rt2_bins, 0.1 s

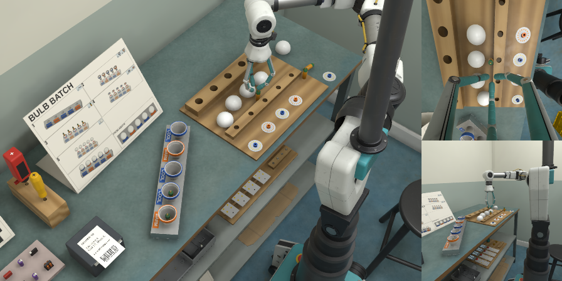R 462 -255 108, 0 1 -100, -83 56 0, 13, tips 0 -13 200, 11 6 200, -11 7 200. Base. Camera -160 900 1488, 35 -50 -79, -82 -57 0

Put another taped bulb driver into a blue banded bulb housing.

0 128 125 125 128 129 127 235 128 128 128 128 128 128 128 128 128 128 128 128
